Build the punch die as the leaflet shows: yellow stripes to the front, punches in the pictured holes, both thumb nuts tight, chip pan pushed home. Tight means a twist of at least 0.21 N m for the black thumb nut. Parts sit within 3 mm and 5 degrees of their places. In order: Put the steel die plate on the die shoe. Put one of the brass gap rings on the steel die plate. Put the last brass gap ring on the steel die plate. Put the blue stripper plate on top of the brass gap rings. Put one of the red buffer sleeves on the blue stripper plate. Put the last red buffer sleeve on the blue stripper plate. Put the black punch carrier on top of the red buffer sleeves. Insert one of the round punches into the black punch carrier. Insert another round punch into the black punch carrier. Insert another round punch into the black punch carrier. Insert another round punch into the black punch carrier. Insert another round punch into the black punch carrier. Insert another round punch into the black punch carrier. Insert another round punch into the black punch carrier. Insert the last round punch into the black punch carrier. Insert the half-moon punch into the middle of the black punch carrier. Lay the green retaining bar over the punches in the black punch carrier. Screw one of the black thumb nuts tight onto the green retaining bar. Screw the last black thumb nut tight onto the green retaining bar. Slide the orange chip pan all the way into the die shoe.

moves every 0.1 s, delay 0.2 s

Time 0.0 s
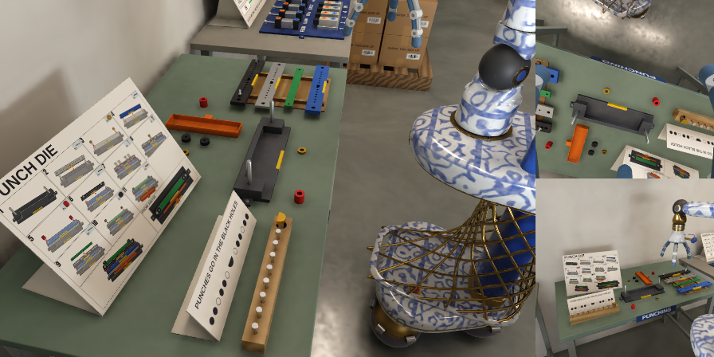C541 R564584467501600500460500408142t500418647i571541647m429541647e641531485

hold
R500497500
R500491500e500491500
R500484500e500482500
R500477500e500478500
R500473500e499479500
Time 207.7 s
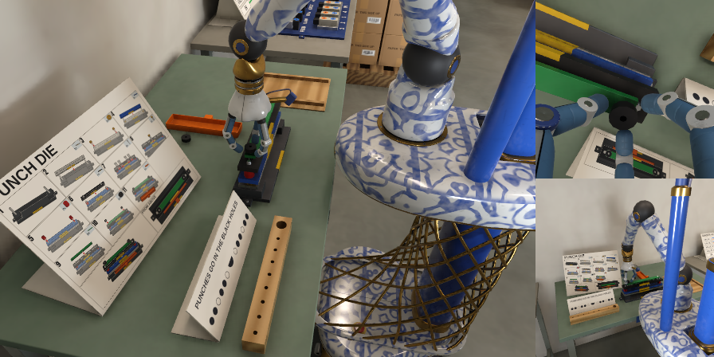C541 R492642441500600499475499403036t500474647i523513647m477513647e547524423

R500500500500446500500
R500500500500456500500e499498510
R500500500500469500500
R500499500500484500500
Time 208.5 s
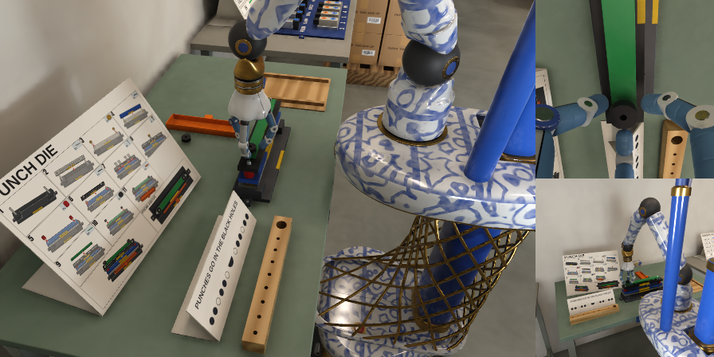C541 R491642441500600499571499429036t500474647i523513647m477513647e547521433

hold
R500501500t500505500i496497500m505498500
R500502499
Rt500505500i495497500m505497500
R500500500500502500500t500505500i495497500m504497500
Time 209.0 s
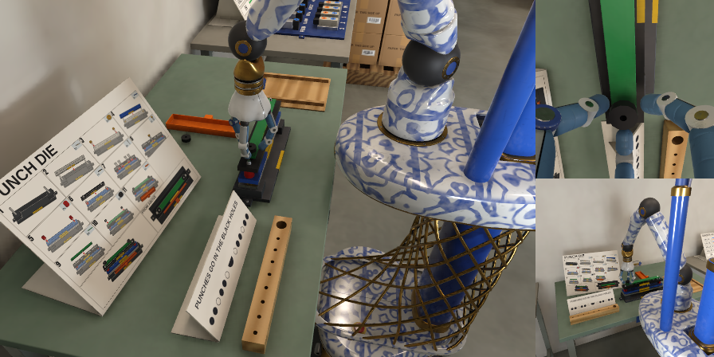C541 R491642441500600499570499429032t500476647i521512647m479512647e546521433

R500500500500508500500t500506497i492496496m508495496
R500500500500518500500t500512494i485491491m515491491
R500500500500534500500t500510495i487493492m512493493
R501499500500548500500t500511495i486493492m512493493e501504485
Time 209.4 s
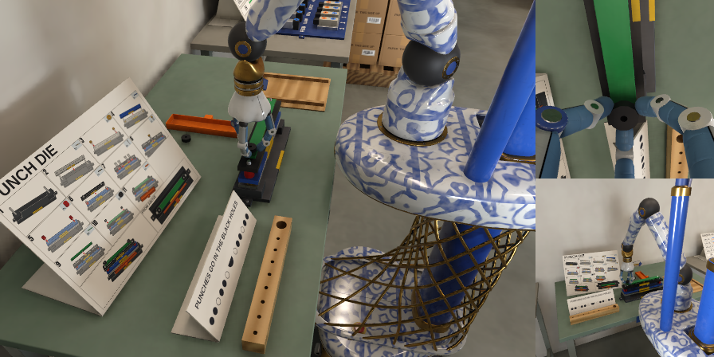C541 R491643441500600499564499423023t500480646i517510646m484509646e546521432

R501499500500554500500t500514494i482490490m515490491
R501499500500555500500t500517492i480488488m519488488
R501499500500555500500t500519490i477487485m521487485e502506481
R501499500500554500500i478487485
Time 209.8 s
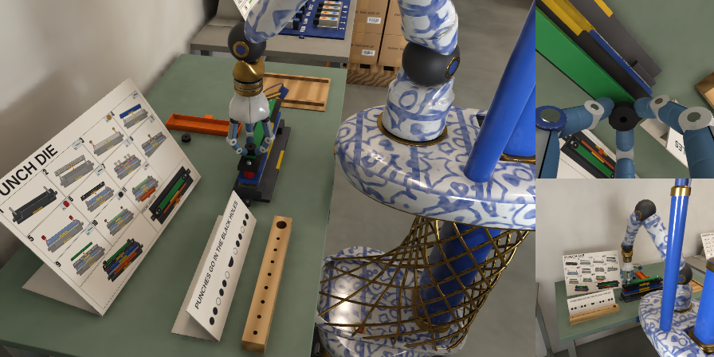C541 R491643441500600499496499400021t500480646i516509645m485509645e546523427

R501499499500555500500i479487486m521487486
R502499499500555500500t500518491m520487487e502509479
R502499499500555500500
R502499499500555500500i479486486m520486486
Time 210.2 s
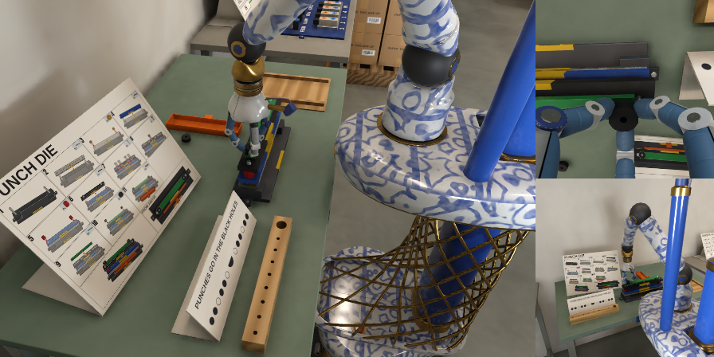C541 R491643441501600499423500436020t500481645i515510645m485509645e547526419

R502499499500555500500e502513478
R501498499500555500500
R501498499500555500500e501515478
R501499499500554501500
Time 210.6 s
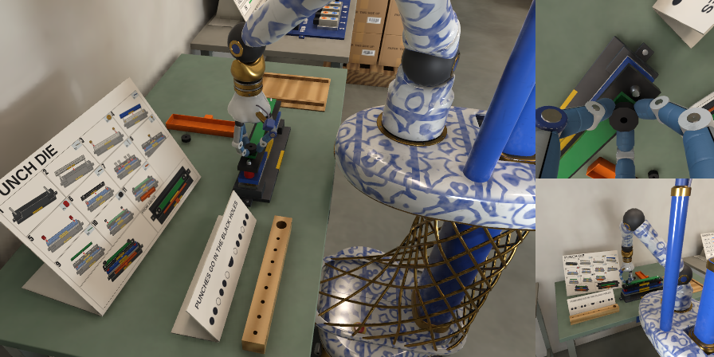C541 R491643441501600500401501515020t500481645i515510645m485509645e547531410

R501499498500555501500e501517478
R501498498500555500500
R501498498500556500500
R501499499500555500500t500517491i480485486m520485486e500519482
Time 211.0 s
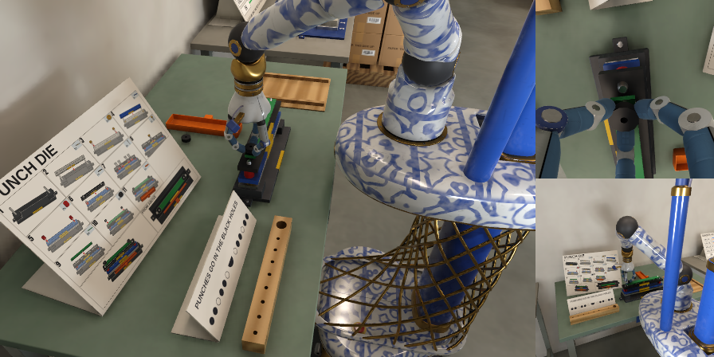C541 R491643441500600499445501583020t500482645i515510645m485510645e547538401

R501499499500555500500
R501499499500554500500e500519485
R501498499500554501500t500516492m518484487
R501498499500555501500e500519486
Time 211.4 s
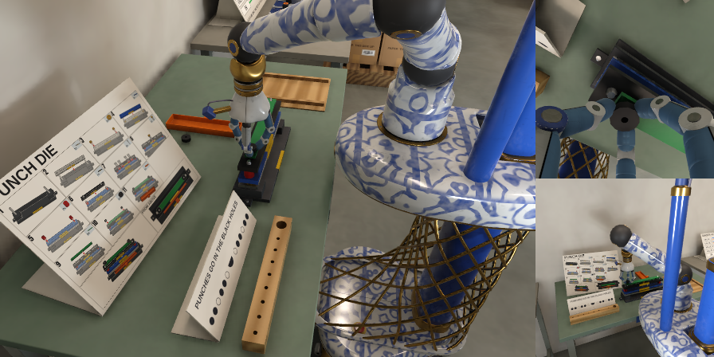C541 R491643441501600500525500597020t500482645i516510645m486510645e547546393

R501499499500556500500
R501499499500555500500
R501499499500555500500e499518491
R501499500500554500500t500517491i479487486m516485488
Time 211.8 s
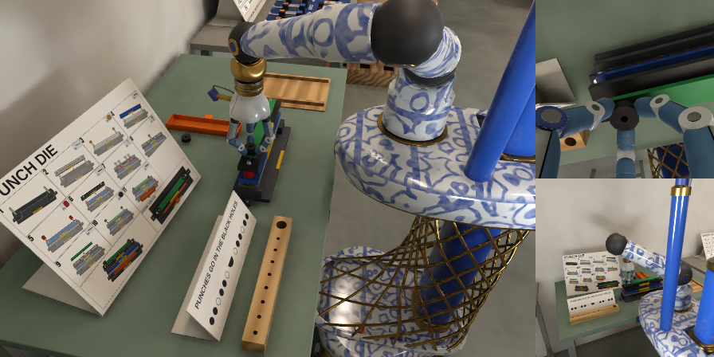C541 R491643441500600500589500546020t500481646i517509645m486509645e546554387

R501499500500545500500
R501498500500533500500e499511495
R501498500500518500500
R501499500500506500500t500519490m517486488
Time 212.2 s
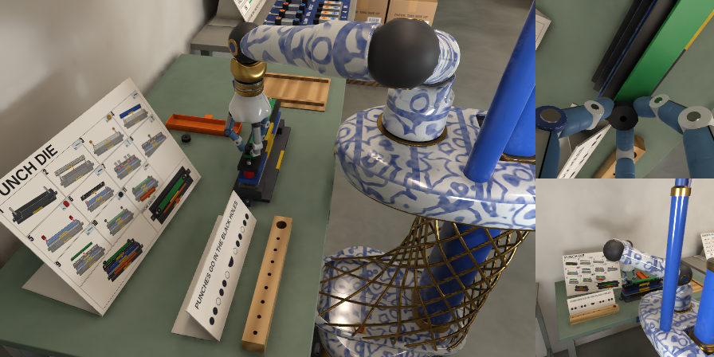C541 R491643441500600499597500475020t500480646i516508645m486508645e546561384

Rt500514493i485492491m511489493
Ri485492492m510489493
Rt500516492i483490490m513488491
Rt500513494i486492492m512490493
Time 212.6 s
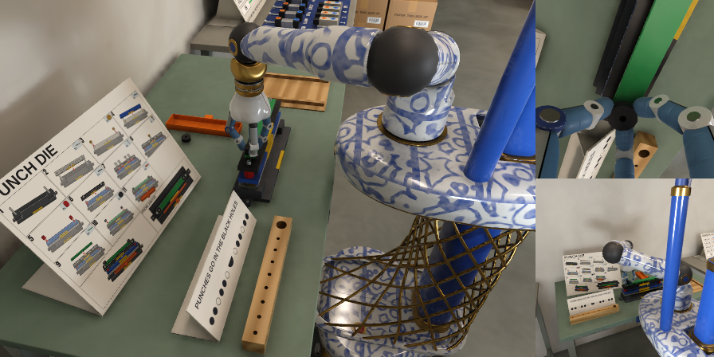C541 R491643441500600499594500465021t500480646i516508645m485508645e546563383

R501498500500496500500t500505498i495497498m504497498
R501498500500489500500t500499500i501500500m500501500
R500498500500471499500t500499500i501500500m499501500
R500498500500454499500t500499500i502501500m499501500e501486506
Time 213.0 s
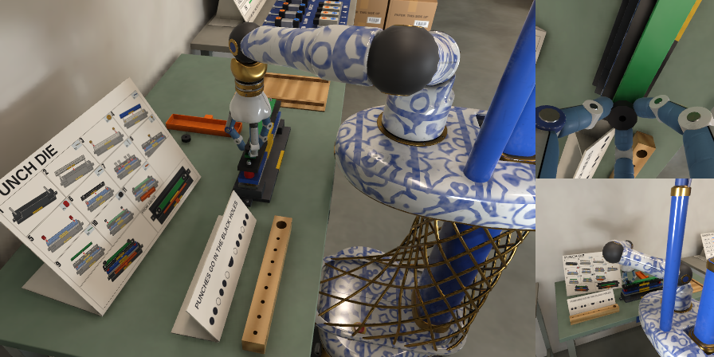C541 R491643441500600499595500470022t500479646i516509646m484508646e546563383

R500498500500446500500t500498499i502501499m498501499
R499499500500444500500t500498499i503501499m497502499e502483509
R499499500500444500500m498502500
R499499500500444500500t500499500e501483511
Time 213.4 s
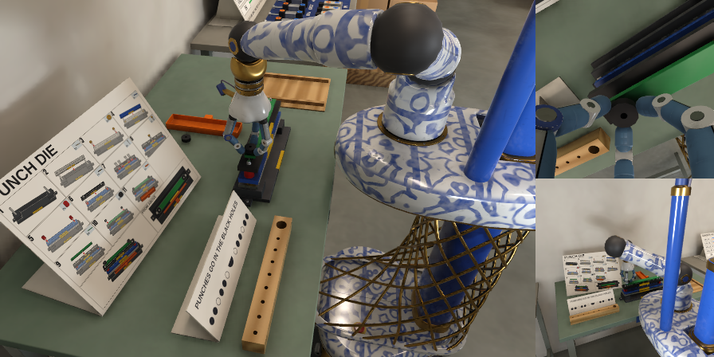C541 R492643441500600499593500538027t500476646i519510646m483509645e546557386

R500499500500444499500t500501500
R500499500500443499500t500500501i501501501m498501501
R499499500500444500500t500499501m497502501e502482514
R500499500500444500500i501501501
